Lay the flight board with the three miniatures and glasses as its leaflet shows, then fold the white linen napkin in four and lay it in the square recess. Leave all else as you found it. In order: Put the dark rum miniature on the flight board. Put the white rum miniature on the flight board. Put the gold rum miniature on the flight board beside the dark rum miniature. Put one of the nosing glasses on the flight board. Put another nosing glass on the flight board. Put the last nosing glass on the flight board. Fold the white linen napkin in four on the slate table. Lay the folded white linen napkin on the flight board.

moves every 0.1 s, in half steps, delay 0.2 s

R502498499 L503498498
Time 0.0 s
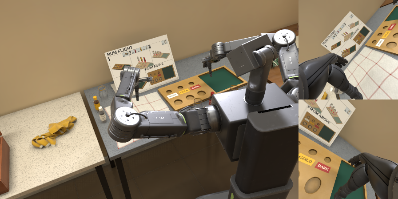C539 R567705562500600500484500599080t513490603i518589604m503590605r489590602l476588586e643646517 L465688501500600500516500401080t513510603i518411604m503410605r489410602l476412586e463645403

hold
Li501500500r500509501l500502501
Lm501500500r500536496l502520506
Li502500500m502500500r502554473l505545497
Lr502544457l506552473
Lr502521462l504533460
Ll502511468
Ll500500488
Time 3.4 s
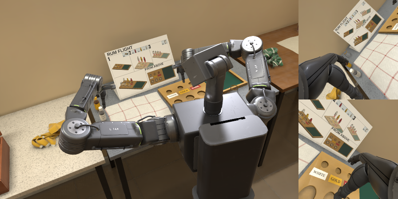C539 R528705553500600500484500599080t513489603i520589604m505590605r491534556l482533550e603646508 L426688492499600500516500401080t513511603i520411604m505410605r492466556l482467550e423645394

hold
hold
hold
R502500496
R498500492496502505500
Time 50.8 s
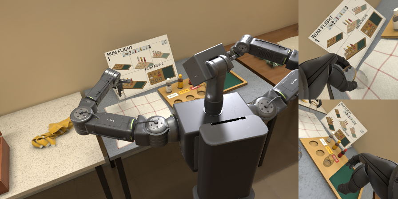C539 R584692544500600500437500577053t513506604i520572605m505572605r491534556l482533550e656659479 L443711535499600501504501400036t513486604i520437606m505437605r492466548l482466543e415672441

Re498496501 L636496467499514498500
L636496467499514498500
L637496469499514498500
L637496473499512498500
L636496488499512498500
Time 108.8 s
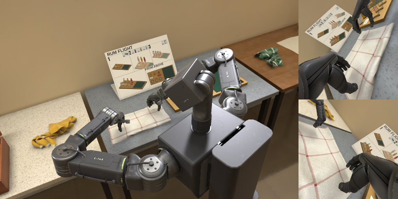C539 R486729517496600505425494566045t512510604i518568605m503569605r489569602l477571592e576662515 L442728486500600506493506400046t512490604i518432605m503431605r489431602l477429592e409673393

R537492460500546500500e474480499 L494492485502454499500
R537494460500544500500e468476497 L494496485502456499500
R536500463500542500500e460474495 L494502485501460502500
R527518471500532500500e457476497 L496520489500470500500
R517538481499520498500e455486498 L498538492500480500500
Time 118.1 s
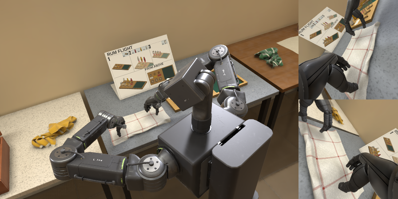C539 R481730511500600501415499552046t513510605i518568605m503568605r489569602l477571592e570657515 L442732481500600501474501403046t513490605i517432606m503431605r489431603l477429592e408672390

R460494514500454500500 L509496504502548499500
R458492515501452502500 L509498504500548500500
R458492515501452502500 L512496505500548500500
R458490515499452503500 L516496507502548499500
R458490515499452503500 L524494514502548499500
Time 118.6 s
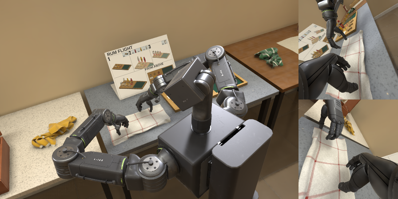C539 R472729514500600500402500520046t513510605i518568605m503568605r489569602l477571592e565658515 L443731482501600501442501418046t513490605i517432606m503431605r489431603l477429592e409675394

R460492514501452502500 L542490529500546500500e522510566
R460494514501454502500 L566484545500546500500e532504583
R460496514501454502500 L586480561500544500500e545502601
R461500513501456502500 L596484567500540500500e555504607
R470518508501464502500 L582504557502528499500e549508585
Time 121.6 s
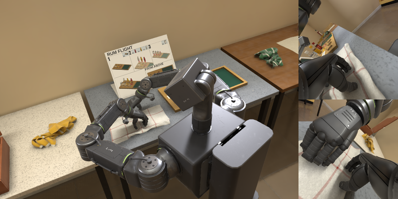C539 R457740518499600500408499461034t512514604i518561605m503560605r489560602l477563592e548678515 L466740495501600500408501462035t512488605i517440606m503440605r489440603l476435592e422686419

Rt501505500i500494500m500495500r500494500l500495500 Lt500494500i500507500m500505500r500506499
Rt501505500i500494500m500495500r500494500l500495500 Lt500494500i500507500m500505500r500506499l500504500
Rt500505500i500494500m500495500r500494500l500495500 Lt501493500i500507500m500505500r500506500l501505500
Rt500506500i500494500m500495500r500494500l500495500 Lt501493500i500507500m500506500l501506500
Rt500506500i500494500m500495500r500494500l500495500 Lt501493500i500508499m500506500r500505500l500506500
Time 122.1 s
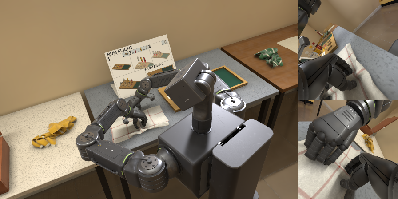C539 R457740518499600500408499461022t512518605i518553606m503553605r489551602l477556592e548678515 L466740495501600500408501462022t512483605i517449606m503447605r489449602l476440592e422686419

Rt500506500i500494500m500495500r500494500l500494500 Lt500493500i500508498m500506500r500506500l500506500
Rt500506500i500493499m500495500r500494500l500494500 Lt500492500i500508498m500506500r500506500l500506500
Rt500507500i500492499m500495500r500494499l500494500 Lt500492499m500506499r500506500l500506500
Rt500508500i500493498m500495500l500494500 Lt501491499m500506499l500506500
Rm500495499l501494500 Lt501494499i500499501m500501500l500507499
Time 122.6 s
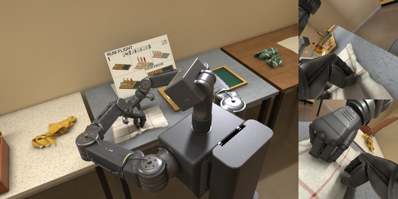C539 R457740518499600499408499461009t512524605i518546606m503545605r489542603l476547592e548678515 L466740495501600501408501462006t512476605i517459605m503456606r489457603l477449592e422686419

Rt500507498m500499499 Lt501490497i500501499m500501499l500507499
Rt501512497i499495498m500497499 Lt502485496i499505498m500503498
Rt501517495i499494497m500496498 Lt502485496i499506498
R500504500 L499502498
R500488500t502517495i499494497 L499488498
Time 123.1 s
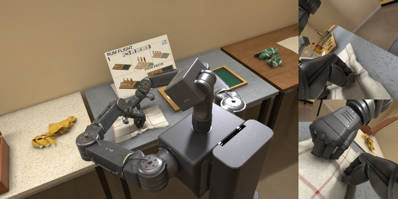C539 R457740518499600500408499461001t512527605i518539604m503542605r489538602l477540592e548678515 L466740495501600501408501462001t512473605i517461605m503459605r489461603l476459591e422686419

R500470500 L499470498
R500454500e503474501 L501454497m501504498e496472500
R501450497 L504448495
R503462498 L504462495
hold
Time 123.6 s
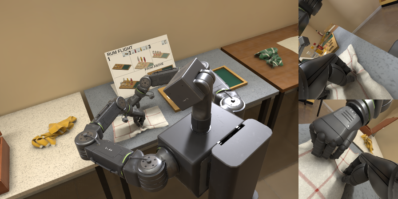C539 R457737519499600499408499461000t512527606i518538604m503541605r489538602l477539592e549676515 L466736496501600500408501462000t512471605i517459605m503459605r489461603l476460591e421684419

hold
hold
hold
hold
R501472497 L501472497
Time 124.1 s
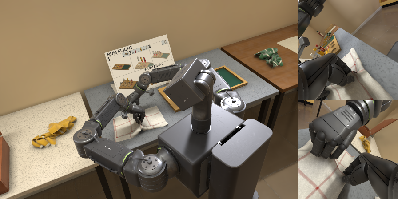C539 R457732519499600499408499461000t512527606i518539604m503541605r489538602l477539592e550674515 L466732495501600500408501462000t512471605i517459605m503459605r489460603l476460591e421681419

R501442497 L501444497
R501414497 L501414497
R501400497e502450496 L500400496e502448499
R501392497 L501392497
R502390499 L503390498
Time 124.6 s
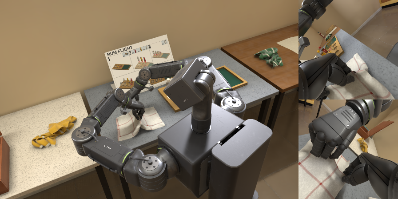C539 R457722519499600499408499461000t512527606i518538604m503541605r489538602l477539592e550670515 L466722495501600501408501462000t512471605i517459605m503459605r489460603l476460591e420677418

R508390498500498500500 L510390497500498500500
R514390496499496503500 L517390497499496498500
R525390495498492504500e512458493 L530392496501492497500e511444507
R534392494498488504500 L543394498502490496500e516438504
R543396494495486503500 L556396497502486496500e519440505
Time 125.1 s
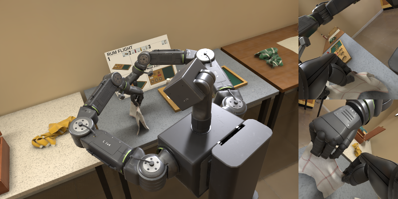C539 R459699518498600499408498460000t512527606i518539604m503541605r489538602l477539592e552660514 L468699495502600501408502460000t512471605i517459605m503459605r489460603l476460591e421666419

R551400491495482503500 L565400497502484496500e523442508
R557404490493480504500 L572402497504482495500
R559404491494478506500 L576404500504480495500
R561406490493478504500 L578406499504480495500
R558406489493480504500e519460489 L575408498504480495500
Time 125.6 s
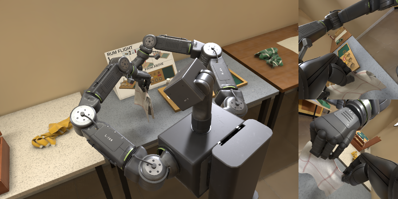C539 R468677517495600496414494450000t512527606i518539604m503541605r489538602l477539592e558652513 L480677495504600503413505450000t512471605i517459605m503459605r489461603l476460591e425652420

R551418489494480501500e519438477 L568418498503482498500
R542430489497484502500e519422468 L554432497503484498500
R528456493e512440472 L535456496
R514476496498496501500e504466484 L517478497
hold
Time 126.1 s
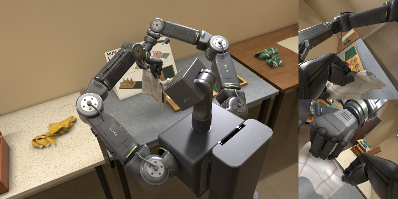C539 R479660515493599491422489439000t512527606i518539604m503541605r489538602l477539592e564642510 L495660495505600506421508439000t512471605i517459605m503459605r489461603l476460591e433640421

hold
hold
L500498496
hold
hold
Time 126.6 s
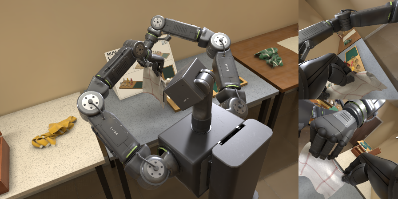C539 R480658515493599490422489438000t512527606i518539604m503541605r489538602l477539592e565638508 L496658496506600506422508438000t512471605i517459605m503459605r489461603l476460591e434638422

R500500496 L499498494
hold
hold
hold
hold
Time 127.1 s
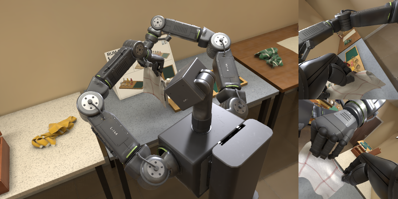C539 R480658515493599490422489438000t512527606i518539604m503541605r489538602l477539592e565638508 L496658495506600506422508438000t512471605i517459605m503459605r489461603l476460591e434638421

hold
hold
hold
hold
hold
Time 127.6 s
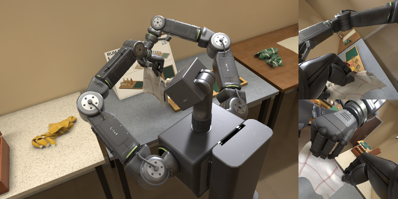C539 R480658515493599490422489438000t512527606i518539604m503541605r489538602l477539592e565638508 L496658495506600506422508438000t512471605i517459605m503459605r489461603l476460591e434638421

hold
hold
hold
hold
hold
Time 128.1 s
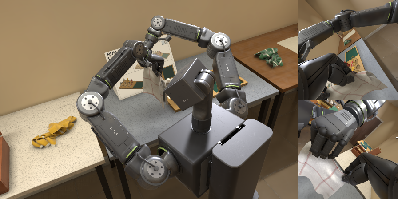C539 R480658515493599490422489438000t512527606i518539604m503541605r489538602l477539592e565638508 L496658495506600506422508439000t512471605i517459605m503459605r489461603l476460591e434638421

hold
hold
hold
hold
hold
B501496499
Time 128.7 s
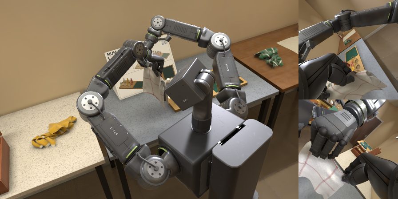C539 R480658515493599490422489438000t512527606i518539604m503541605r489538602l477539592e565638508 L496658495506600506422508439000t512471605i517459605m503459605r489461603l476460591e434638421

B502489497
B503482495
B505475492
B506467489
B507460488
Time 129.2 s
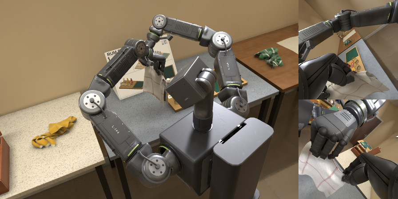C539 R483658518494599490422489439000t512527606i518539604m503541605r489538602l477539592e569638511 L499658498506600507421509439000t512471605i517459605m503459605r489461603l476460591e437638425

B508455486
B509450484
R503500498 B510445483
B510441482
B510438481
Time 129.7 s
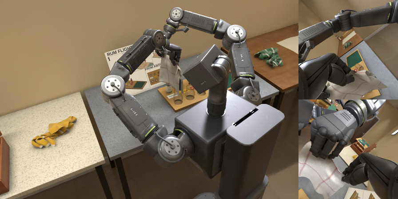C539 R505658538493599491419489443000t512527606i518539604m503541605r489538602l477539592e590638526 L520658517506600506418509443000t512471605i517459605m503459605r489461603l476460591e454638447

R503498498 B511436480
B512435480
B511435480
B511436480
B511437481
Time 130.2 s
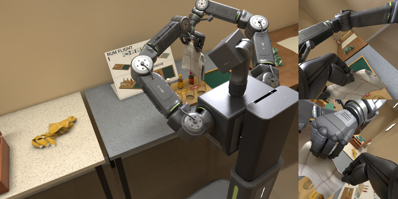C539 R540658565492599491415489449000t512527606i518539604m503541605r489538602l477539592e623638547 L553658543506600506414508449000t512471605i517459605m503459605r489461603l476460591e482638478

B511439481
B510443482
B509447484
B508452485
B508457487
